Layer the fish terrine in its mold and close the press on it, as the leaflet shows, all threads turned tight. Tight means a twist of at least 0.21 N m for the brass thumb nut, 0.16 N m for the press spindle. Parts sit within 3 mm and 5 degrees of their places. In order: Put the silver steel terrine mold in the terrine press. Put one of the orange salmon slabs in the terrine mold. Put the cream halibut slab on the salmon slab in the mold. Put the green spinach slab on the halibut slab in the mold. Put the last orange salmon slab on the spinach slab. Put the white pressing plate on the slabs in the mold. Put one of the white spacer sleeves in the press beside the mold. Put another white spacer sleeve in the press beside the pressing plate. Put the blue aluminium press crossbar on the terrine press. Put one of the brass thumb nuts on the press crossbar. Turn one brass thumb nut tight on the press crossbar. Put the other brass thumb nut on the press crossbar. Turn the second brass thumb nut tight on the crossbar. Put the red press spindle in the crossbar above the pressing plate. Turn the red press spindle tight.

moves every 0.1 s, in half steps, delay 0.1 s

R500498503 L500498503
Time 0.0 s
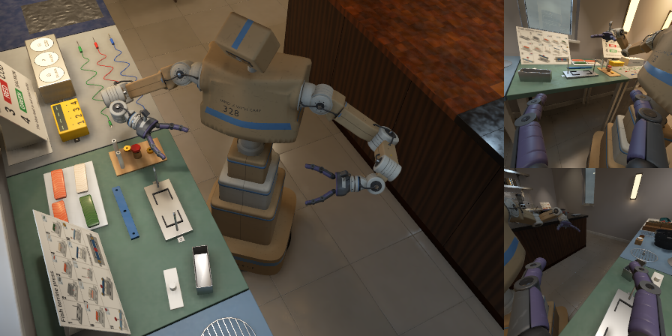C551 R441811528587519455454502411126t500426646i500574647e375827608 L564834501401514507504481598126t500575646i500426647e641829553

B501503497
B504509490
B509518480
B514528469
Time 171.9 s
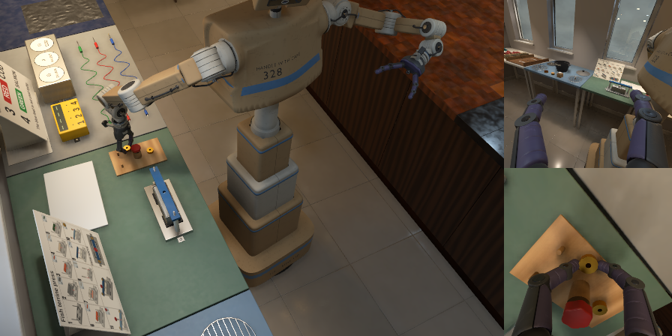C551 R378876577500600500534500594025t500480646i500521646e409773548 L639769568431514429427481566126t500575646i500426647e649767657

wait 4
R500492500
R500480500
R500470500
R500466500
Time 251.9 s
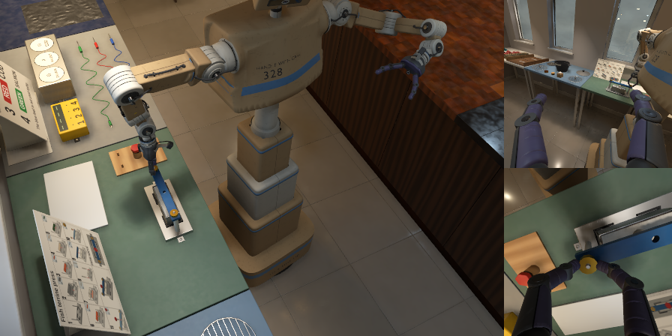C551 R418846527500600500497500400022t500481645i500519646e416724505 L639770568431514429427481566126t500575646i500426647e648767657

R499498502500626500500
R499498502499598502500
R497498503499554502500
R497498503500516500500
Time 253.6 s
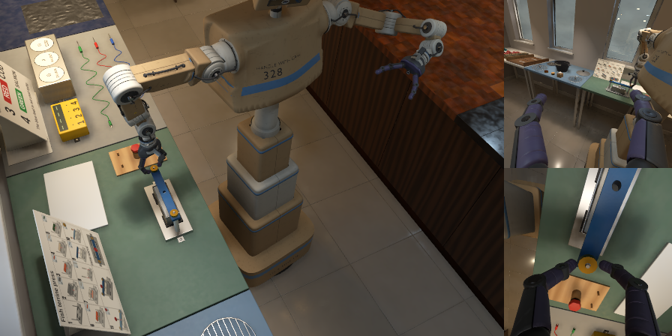C551 R418846527500600500427500432034t500475645i500525646e415723506 L639770568431514429427481566126t500575646i500426647e648767657

R499498502498426499500
R500498503500390500500t500500501
R502498501500376500500
R499498502500374500500i500501500
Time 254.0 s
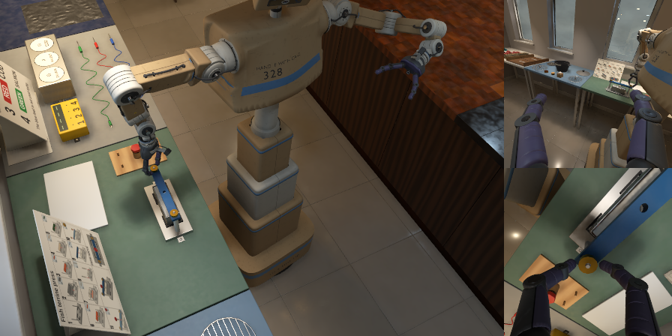C551 R418846527500600500473500404035t500474646i500525646e416724506 L639770568431514429427481566126t500575646i500426647e648767657

R499498502500376500500
R499498502500374500500
R500498503500374500500
R497498503500374500500
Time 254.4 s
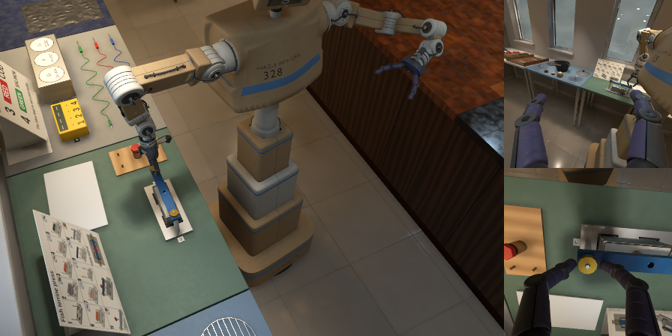C551 R418846527500600500548500412036t500474646i500526646e416724505 L639770568431514429427481566126t500575646i500426647e648767657

R497498503500376500500
R499498502500376500500
R502498501500374500500
R500498503500374500500
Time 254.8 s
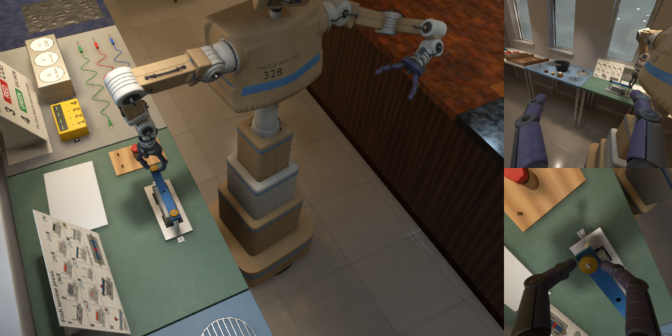C551 R418846527500600500600500493036t500474646i500526646e417724504 L639770568431514429427481566126t500575646i500426647e648767657

R499498502500376500500
R499498502500374500500
R499498502500374500500
R499498502500376500500
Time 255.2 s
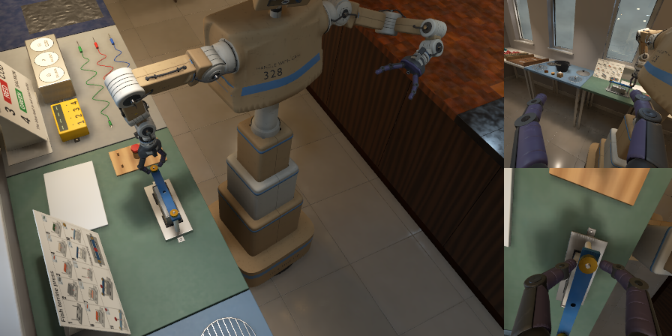C551 R418846527500600500568500573036t500474646i500526646e417724504 L639770568431514429427481566126t500575646i500426647e648767657

R499498502500376500500
R499498502500374500500
R499498502500374500500
R499498504500376500500
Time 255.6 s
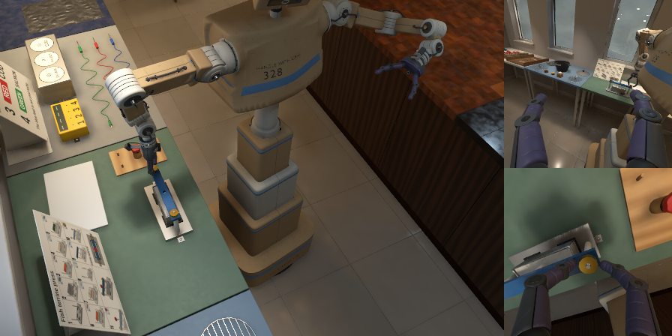C551 R418846527500600500497500600036t500474646i500526646e417725503 L639770568431514429427481566126t500575646i500426647e648767657

R500500503498376499500
R499500502498376499500
R499498502500374500500
R499498502500374500500
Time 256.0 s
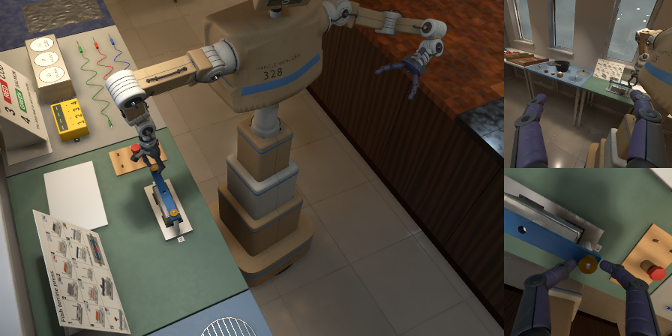C551 R418846527500600500415500553036t500474646i500526646e418725503 L639770568431514429427481566126t500575646i500426647e648767657

R499498502500374500500
R499498502500398500500
R499498502500448500500
hold
